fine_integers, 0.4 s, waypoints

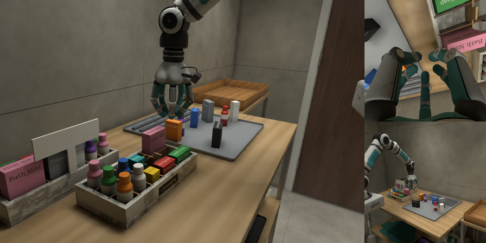R 650 35 134, 0 1 -100, 99 11 0, 32, tips 0 -24 146, 23 -7 146, 14 19 146, -14 20 146, -23 -7 146. Base. Camera 377 707 354, 32 -89 -32, -94 -35 5
64966,3518,13392,-20937,-23387,-76,3192,0,-2387,14641,2257,-708,14623,1406,1905,14614,-1432,1966,14619,-2260,-684,14636,0,0,0

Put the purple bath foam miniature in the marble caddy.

66972,-10330,12440,-20146,-24059,-25,3165,0,-2409,14640,2271,-703,14620,1405,1922,14611,-1446,1972,14616,-2269,-696,14633,-1,-4,-1
